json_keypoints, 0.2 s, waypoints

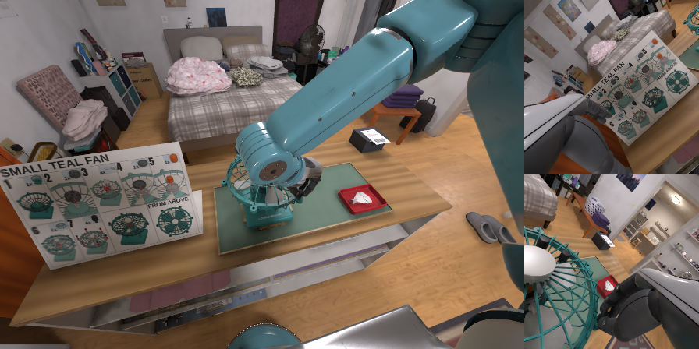R 402 -183 205, 3 -9 -100, 30 -95 9, 4, tips 15 36 124, 24 56 125, 6 53 125. L 300 427 317, 0 0 -100, -100 0 0, 96, tips 15 12 123, 21 -106 124, 4 -106 125. Base. Head -14 46. Camera 160 -20 549, 68 -17 -72, -25 -97 0
{"right": {"points": [398.1, -172.0, 324.8, 398.3, -171.3, 204.2, 405.4, -193.8, 206.4], "thumb": [15.2, 36.1, 123.7], "index": [24.2, 56.2, 125.2], "middle": [6.5, 53.5, 124.9]}, "left": {"points": [299.8, 426.8, 436.8, 241.8, 426.7, 316.8, 357.8, 426.7, 316.8], "thumb": [15.1, 12.0, 123.1], "index": [21.2, -105.6, 124.2], "middle": [4.1, -106.2, 125.3]}, "base": [0.0, 0.0, 0.000], "head": [-0.250, 0.799]}

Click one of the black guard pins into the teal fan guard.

{"right": {"points": [398.2, -172.0, 328.8, 398.8, -173.0, 208.3, 404.8, -192.0, 210.2], "thumb": [16.0, 49.8, 118.9], "index": [22.0, 47.2, 121.7], "middle": [6.1, 47.4, 121.9]}, "left": {"points": [300.0, 426.7, 437.0, 242.0, 426.7, 317.0, 358.0, 426.7, 316.9]}, "base": [0.0, -0.2, 0.000]}
